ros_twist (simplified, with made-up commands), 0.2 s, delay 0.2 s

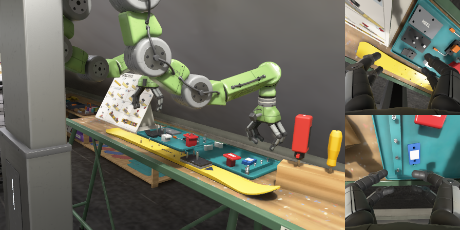R 589 -303 935, 12 0 -99, 0 100 0, 47, tips 18 -38 139, 18 26 131, -18 26 131, -18 -26 131. L 469 251 996, 0 0 -100, 49 -87 0, 94, tips 18 55 147, 18 -55 147, -18 -55 147, -18 55 147. Base. Camera -366 -865 1249, 65 73 -20, 75 -66 4

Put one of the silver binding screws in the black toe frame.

right_twist: {linear: {x: 0.022, y: -0.019, z: -0.002}, angular: {x: 0.05, y: 0.00, z: -0.11}}
right_gripper: {position: 0.023}
right_thumb: {thumb_x: 0.000, thumb_y: 0.029, thumb_z: -0.001}
right_index: {index_x: 0.000, index_y: 0.002, index_z: 0.002}
right_middle: {middle_x: 0.000, middle_y: 0.002, middle_z: 0.002}
right_ring: {ring_x: 0.000, ring_y: 0.002, ring_z: 0.002}
left_twist: {linear: {x: 0.000, y: 0.000, z: 0.000}, angular: {x: 0.00, y: 0.00, z: 0.00}}
left_gripper: {position: 0.094}
left_thumb: {thumb_x: 0.000, thumb_y: 0.000, thumb_z: 0.000}
left_index: {index_x: 0.000, index_y: 0.000, index_z: 0.000}
left_middle: {middle_x: 0.000, middle_y: 0.000, middle_z: 0.000}
left_ring: {ring_x: 0.000, ring_y: 0.000, ring_z: 0.000}
cmd_vel: {linear: {x: 0.000, y: 0.000}, angular: {z: 0.00}}
